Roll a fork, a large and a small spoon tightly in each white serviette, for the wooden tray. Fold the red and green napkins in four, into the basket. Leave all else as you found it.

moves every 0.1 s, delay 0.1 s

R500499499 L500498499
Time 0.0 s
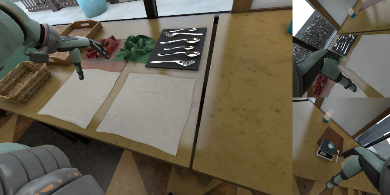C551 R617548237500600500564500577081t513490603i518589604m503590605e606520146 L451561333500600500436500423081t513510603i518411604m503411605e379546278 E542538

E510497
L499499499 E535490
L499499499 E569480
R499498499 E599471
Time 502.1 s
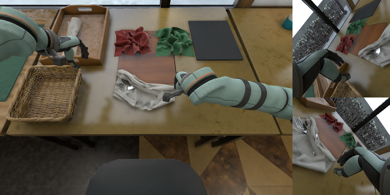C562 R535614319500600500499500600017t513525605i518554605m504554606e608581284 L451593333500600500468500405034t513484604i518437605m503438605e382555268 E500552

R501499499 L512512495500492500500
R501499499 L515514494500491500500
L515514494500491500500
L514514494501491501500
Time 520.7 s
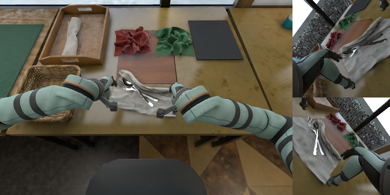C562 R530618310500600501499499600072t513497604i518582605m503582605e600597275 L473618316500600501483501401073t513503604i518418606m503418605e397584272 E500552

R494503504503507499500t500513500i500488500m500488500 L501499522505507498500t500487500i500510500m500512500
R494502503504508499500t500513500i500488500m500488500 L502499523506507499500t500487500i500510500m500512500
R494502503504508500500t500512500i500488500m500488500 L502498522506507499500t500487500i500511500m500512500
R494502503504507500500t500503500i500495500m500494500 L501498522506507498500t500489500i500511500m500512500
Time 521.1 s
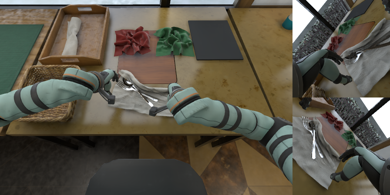C562 R528620312501600506510494599042t513513604i518566605m504567606e594602275 L474618326502600508473508404043t512488604i518431606m503432605e397583273 E500552

R495502503504507499500t500504499i500497499m500499499 L501499522505507498500t500497500i500505500m500505500
R494502503503507499500t500499500i500498500m500497500 L502499522505507498500t500498500i500506500m500504500
R494502504503507500500t500503500i500496500m500495500 L502499522506507498500i500503500
R495502504504507500500t500503500e488504501 L501499521505506498500t501495499i500506499m500503499e501495505
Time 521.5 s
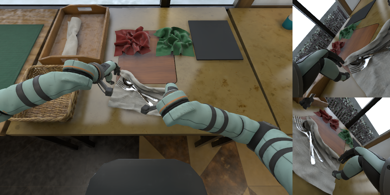C562 R525621314503599510521489597032t513517604i518561605m504562605e587606273 L474618337506599515463516408028t513481604i518440606m503441605e397581274 E500552

R496502502503505499500t500501500i500499500m500499500e492501502 L501501516504505498500t500501500i500502500m500501500
R497503501502503499500t500506499i500496499m500498499e495500502 L502503510503504499500t500496499i500503499m500502499
R498503501501502500500t500501500i500499500m500499500 L502504507502503499500t500500501i500499500m500499500
R499503502501502500500t500502500i500499500 L501505507502502499500
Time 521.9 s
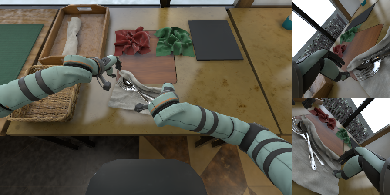C562 R524623315505599514528486595025t513521604i518557605m504558605e584607273 L475620344509598520457522412022t513479604i518444605m503443605e398581275 E500552

R499503502501502500500t500506499i500496499m500497499 L501505507502502499500
R498503501501502500500t500500501i500501500m499500500 L501504507502503499500
R498503501502502500500m500501500 L501504507501503499500
R499502501502502500500e496503498 L502504506501503500500
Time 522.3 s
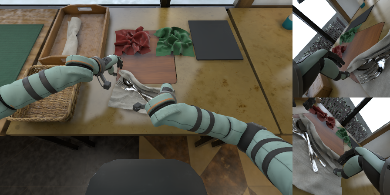C562 R523625316505599515531484594021t513523604i518556605m503557605e583607273 L475622347512597522454525415024t513479605i518443605m503442605e398581276 E500552

R500501500e496503497 L502502503
R500500499500501500500e498500500 L501499501501500500500
Re500498502
hold
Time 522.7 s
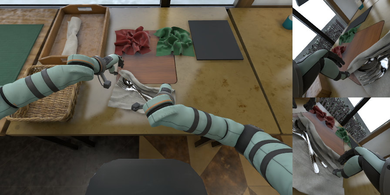C562 R522626317506599516533483593025t513521605i518558605m504558605e582608272 L475623349512597523453526416024t513479605i518443605m503442605e399582276 E500552

L500499499
L501503499
L501506500
L502507500
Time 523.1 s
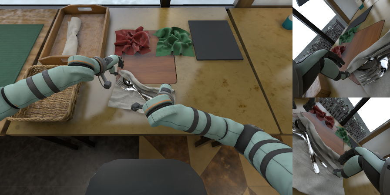C562 R522626317506599516533483593025t513521605i518558605m504558605e582608272 L475625349512597523453526416024t513479605i518443605m503442605e399583276 E500552

L502508500
L501508500
L501506500500500499500
L501503500
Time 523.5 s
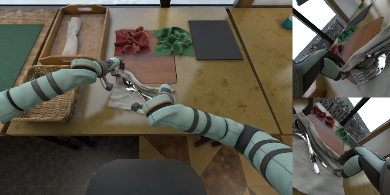C562 R522626317506599516533483593025t513521605i518558605m504558605e582608272 L476629350513597522453526416024t513479605i518443605m503442605e401585275 E500552

hold
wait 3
Lt500496499i500502500m500502500
Lt500493499i500505500m500504500
Lm500504500
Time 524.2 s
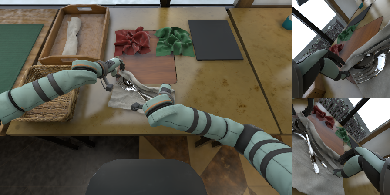C562 R522626317506599516533483593025t513521605i518558605m504558605e582608272 L476629350513597522453526416019t513476604i518445605m503444605e401585275 E500552

Lt500496500i500505500m500504500
Lt500497500i500505500m500504500
Lt500497500i500505500m500504500
Lt500497500i500505500m500505500
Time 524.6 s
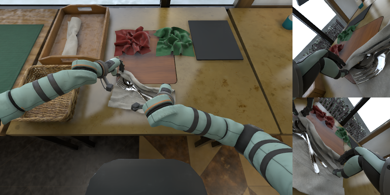C562 R522626317506599516533483593025t513521605i518558605m504558605e582608272 L476629350513597522453526416009t513471604i518451605m503449605e401585275 E500552

Lt500497500i500505500m500505500
Lt500497500i500505500m500505500
Lt500496500i500506499m500505500
Li500506499m500505500
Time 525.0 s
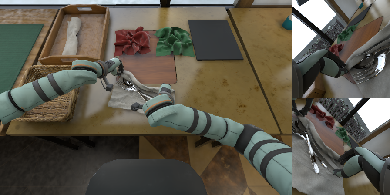C562 R522626317506599516533483593025t513521605i518558605m504558605e582608272 L476629350513597522453526416000t513468604i518456606m503454605e401585275 E500552

Lt500496500i500505499m500505500
Lt500495500i500505499m500505500
Lt500494500m500505500
Lt500492499
